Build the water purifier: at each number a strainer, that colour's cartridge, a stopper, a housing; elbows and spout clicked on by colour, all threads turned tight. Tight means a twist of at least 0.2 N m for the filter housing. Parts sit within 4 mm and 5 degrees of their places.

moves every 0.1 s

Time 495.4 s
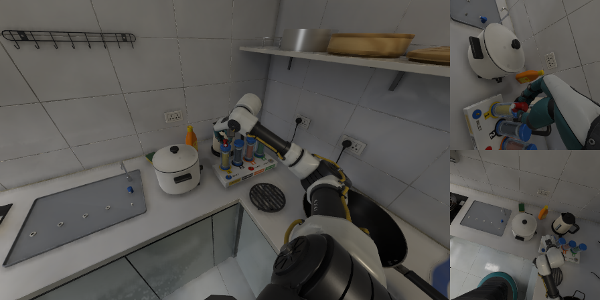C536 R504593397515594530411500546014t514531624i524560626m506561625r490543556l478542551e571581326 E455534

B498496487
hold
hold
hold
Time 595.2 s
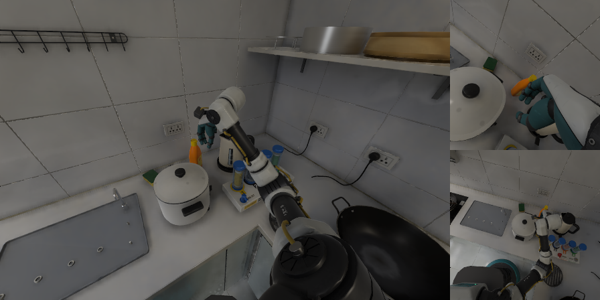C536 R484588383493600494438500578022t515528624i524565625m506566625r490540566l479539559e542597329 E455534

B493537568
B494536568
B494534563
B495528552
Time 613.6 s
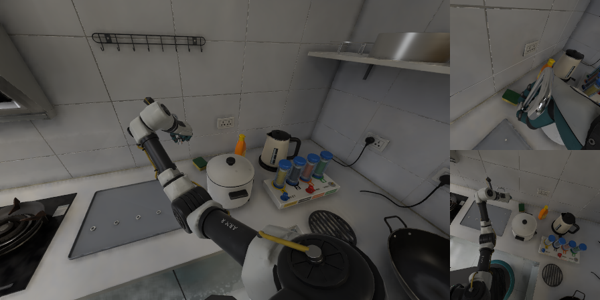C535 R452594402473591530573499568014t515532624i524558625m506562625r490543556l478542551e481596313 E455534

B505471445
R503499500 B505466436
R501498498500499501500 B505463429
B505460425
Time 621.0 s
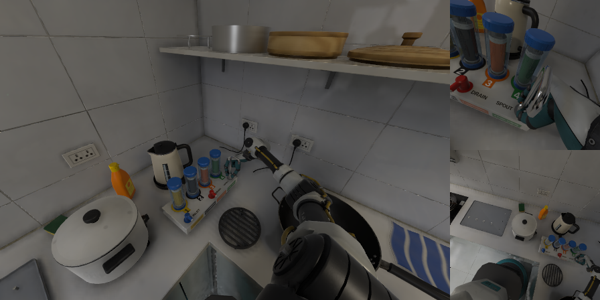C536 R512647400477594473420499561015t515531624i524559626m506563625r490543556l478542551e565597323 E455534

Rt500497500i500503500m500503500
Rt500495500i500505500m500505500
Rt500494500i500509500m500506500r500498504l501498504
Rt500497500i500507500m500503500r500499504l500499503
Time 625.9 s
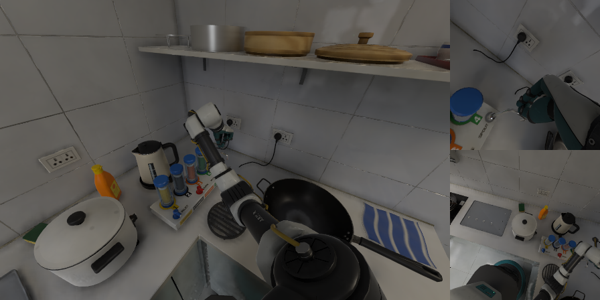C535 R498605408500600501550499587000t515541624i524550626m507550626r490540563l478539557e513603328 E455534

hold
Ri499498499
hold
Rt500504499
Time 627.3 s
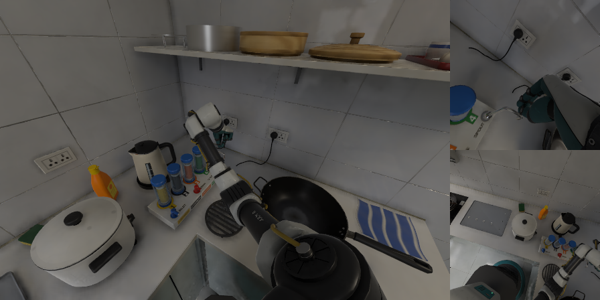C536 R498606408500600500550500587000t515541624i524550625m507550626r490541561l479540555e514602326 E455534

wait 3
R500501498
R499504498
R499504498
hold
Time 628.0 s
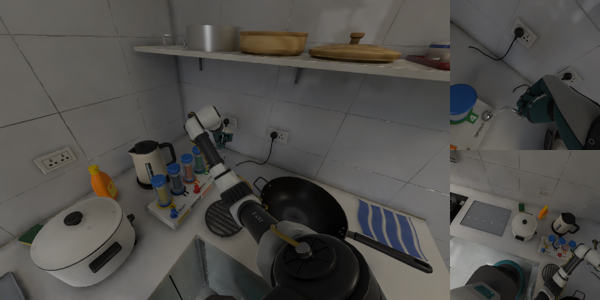C536 R498607408500600500550500587000t515541624i524550625m507550626r490541561l479540555e514603326 E455534

hold
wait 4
R501506497
R501512496
R501514496
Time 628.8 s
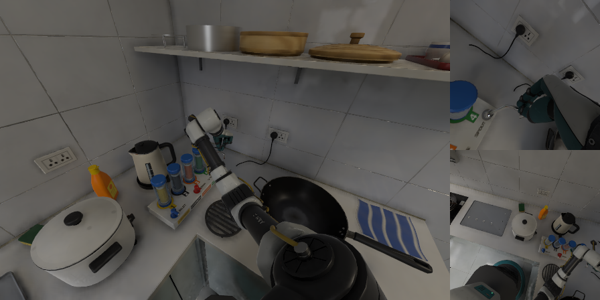C536 R498611407500600500550500587000t515541624i524550625m507550626r490541561l479540555e515605325 E455534

R499509497
R496506497
R493505497t501507498i499493498m499495498
R492507497r500500501l500499501
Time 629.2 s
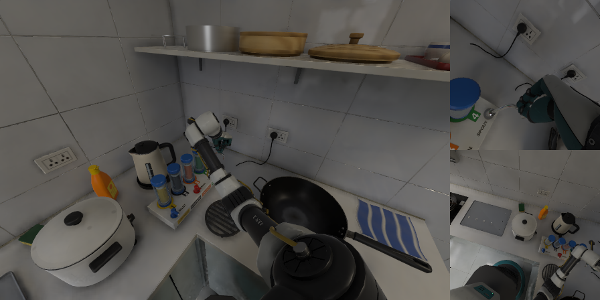C535 R497613407500600501550499587000t514542624i524547625m506551626r490541561l479540555e515606324 E455534

R492508497t501508497i499494498
R494508498t502509497m500493497
Rt502510496i498496498r500500499
hold
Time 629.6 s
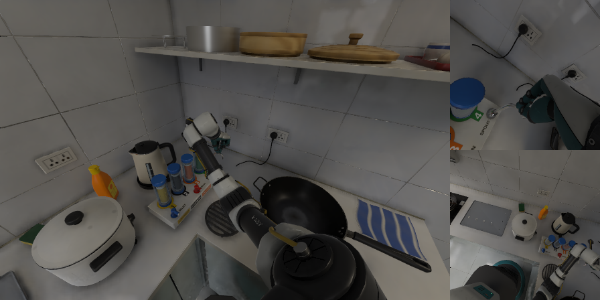C535 R495613407500600501550499587000t514542624i524546624m507552626r490541562l479539556e514607324 E455534

Rt502511496i498495498m499492496l500501499
Rt503513495m498491495
R499511498
R499517498t503515494i497494497m499490494r500500499l501500499
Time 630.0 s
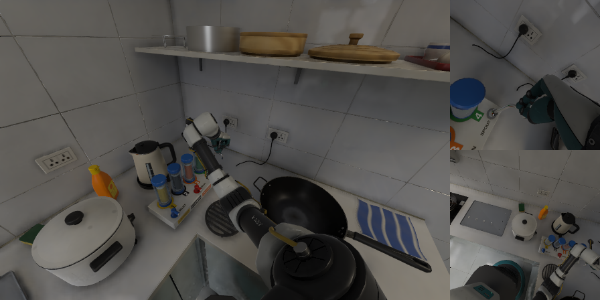C535 R495613408500600502550499587000t513542624i524545624m505551626r490541561l478540555e514607324 E455534

R499523498t503513496i498495498m500491496
R499529499t503507498i499497499m500494497
R499531499
R499501503500500500500
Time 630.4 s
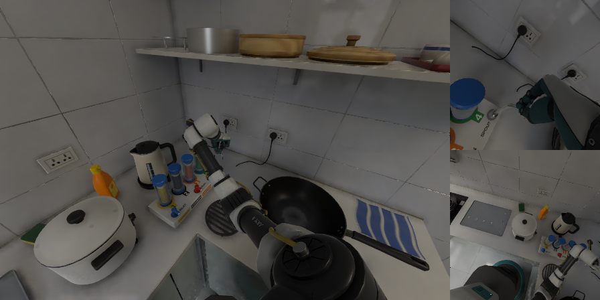C535 R495613409499600504550497586000t514542624i524546624m506552626r490541560l479540555e514607326 E455534

hold
Rt502506498i498497499r500500502l500500501
Rl500500502
hold
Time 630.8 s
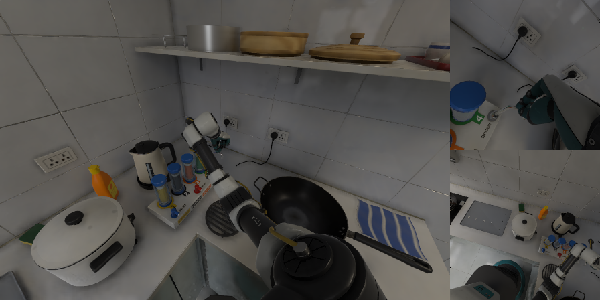C535 R495612408499600504550497586000t513540624i523545624m506549625r490541562l479540556e514607324 E455534

hold
R501500498499500499500t502506498i500501500m500499499r500500501
R501496497498500499500t502499500i501508502m500506500r500500502l500500501
R501492497497500499500t501493500i500510500m500511500r500499503l500500502
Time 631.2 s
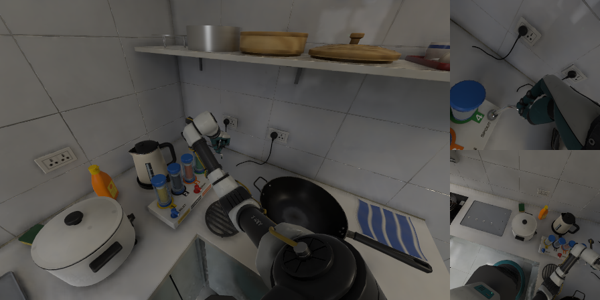C536 R495612407500600502550499586000t513540624i523547625m506552625r490541563l478540557e514606323 E455534

R501489496t501491500i502515502m500512500r500499503
R500489496499500500500i501515501r500500502
Ri501509500r500500501l500499501
hold
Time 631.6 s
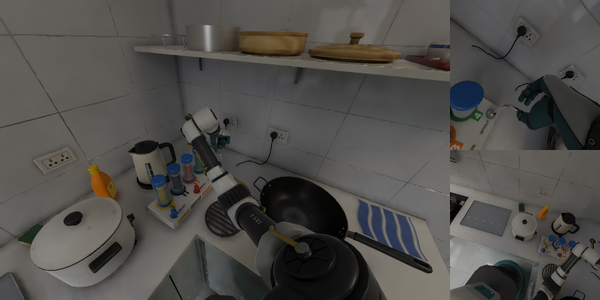C536 R495609407500600500550500586016t514531624i524562626m506562625r490540566l478540559e512605324 E455534

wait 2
Ri500501500
hold
R500500498
R500505498
R499510498
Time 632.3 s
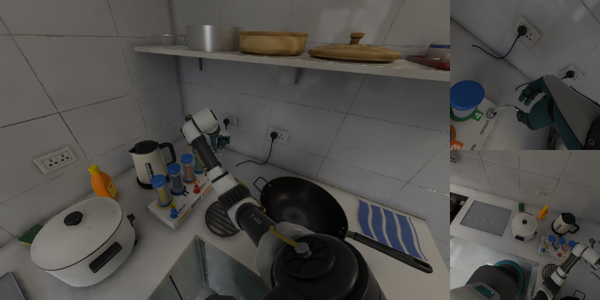C536 R495610407500600500550500586017t515531624i524563625m506562625r490540566l478539559e513605324 E455534

R499512499
R500511499
R500506499
hold
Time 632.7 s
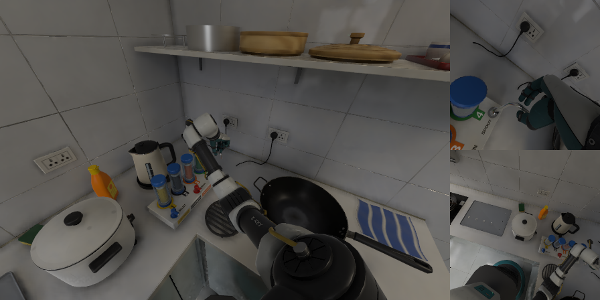C536 R495615407500600500550500586017t515531624i524563625m506562625r490540566l478539559e514607323 E455534

hold
Rt500501500i500499500m500498500
Rt500504500i500496500m500496500
Rm500496500
Rt500504500i500496500m500495500
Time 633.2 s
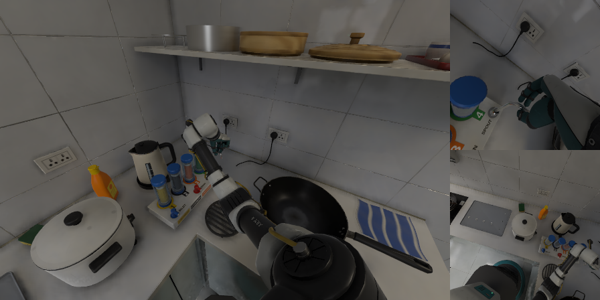C536 R495615407500600500550500586011t515533624i524560625m506559625r490540566l478539559e514607323 E455534

Rt500499500i500496500m500495500
Ri500496500m500495500
Ri500495500m500495500
Ri500495500m500500499
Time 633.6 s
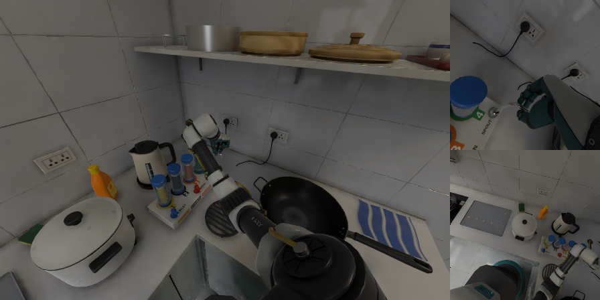C536 R495615407500600500550500586008t515532624i524556625m506554626r490540566l478539559e514607323 E455534

Rm500501500
Rt501505499i499498499m500497499r500500499l501500500
Rt501511497i498496498m500494498r500500497l501500498
Rt502515496i498494497m499492497
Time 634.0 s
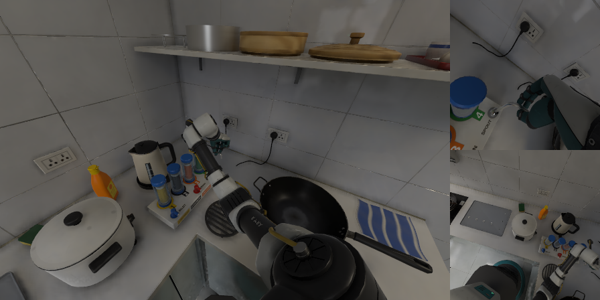C536 R495615407500600500550500586006t515534624i524555626m507554625r490540565l479539559e513607323 E455534

Rt501513496r500500497l501500497
Rt501513496i498493497m499492496r500500497
Rl501500498
R500497498r500500497l500500498
R500496498r500500497l500500498
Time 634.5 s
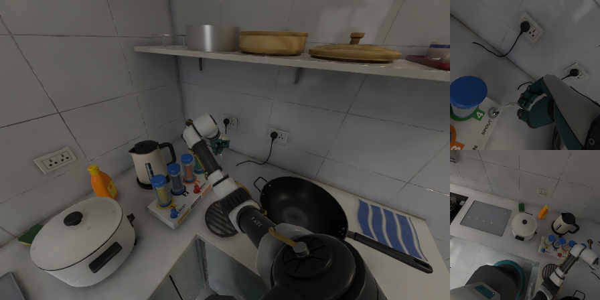C536 R495615407500600500550500586004t515535624i523554625m506553625r491540561l479539555e514607322 E455534

R500495498
Rr500501497l500501498
hold
hold
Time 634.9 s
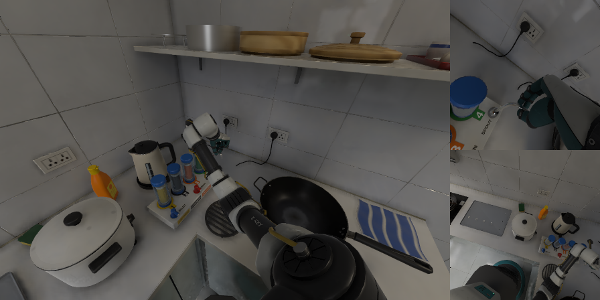C536 R495615406500600500550500586004t515534624i523554625m506553625r491541558l479540553e513607322 E455534

R500495498t500509498i499496499m500495498
R500494498t500502500i500499500m500499500r500500501
Rt500498500i500501500m500501500l500500501
R500492498t500496499i500503499m500503499
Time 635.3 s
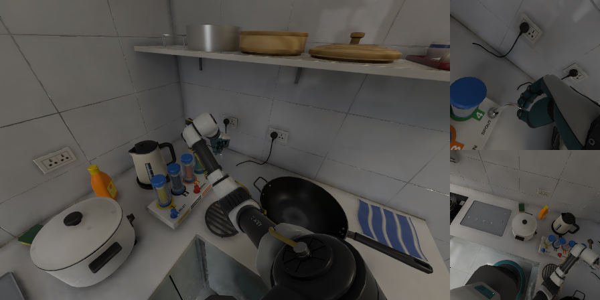C536 R495614406500600500550500586007t515533624i523556626m506555626r491541558l479540553e513607323 E455534

R500485498t500493499i500508499m500509499r500500501l500499501
R500475499t500482500i500521500m500523499r500500502l500499502
R500463499t500472501i500529501m500527501l501498503
R500456499t500478500i500526500m500526500r499501504
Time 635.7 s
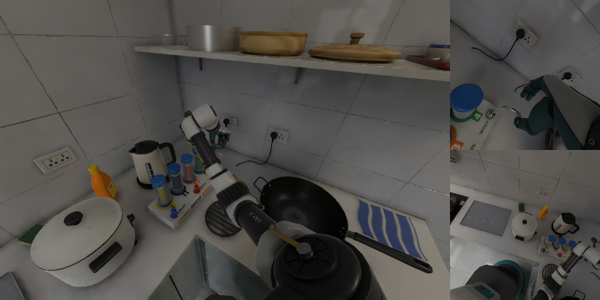C536 R495604407500600500550500586052t515512625i523579626m507579626r491541560l479539555e511603325 E455534

R500458498t500487500i500515500r499500504l500500502
R500468498l500500502
R500482498r500500502
Rr500500502l500500502
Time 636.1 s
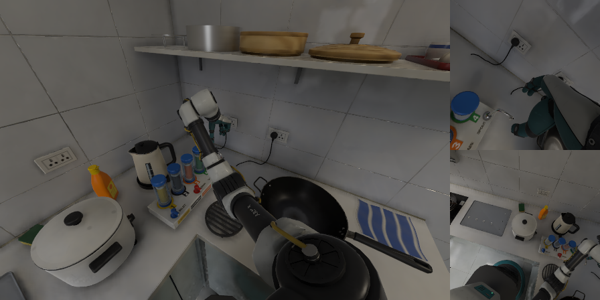C536 R495594407500600500550500586070t514505624i524589626m507589625r490541564l479538558e508596329 E455534

Rr500500502
hold
Rl500501501
R503498503
R508500512
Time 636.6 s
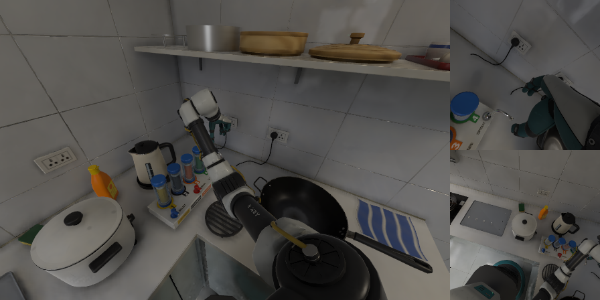C536 R495594408500600500550500586070t514505624i524589626m507590625r490541566l478539559e508596329 E455534

R514502522
R518504529l501500500
R519504530
R517503526
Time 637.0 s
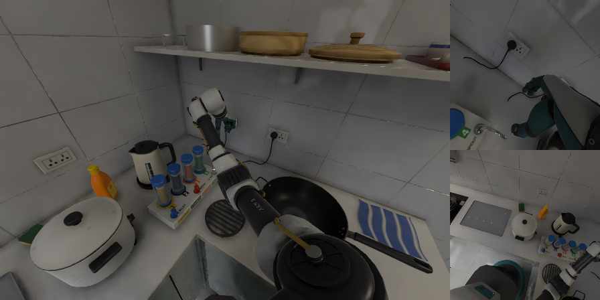C536 R502596419500600500550500586070t514505624i524589626m507590625r490541566l479539560e511591332 E455534

R511502517
R505499507
hold
hold
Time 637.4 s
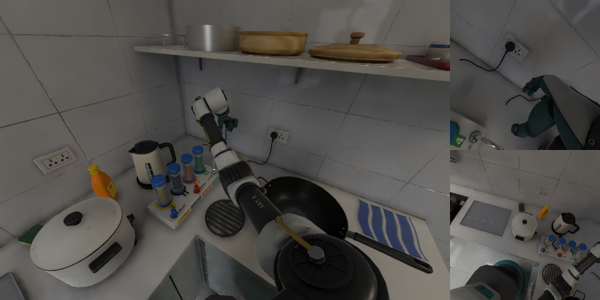C536 R504596422500600500550500586070t514505624i524589626m507590625r490541566l479539559e512588334 E455534

R500498498
hold
hold
hold
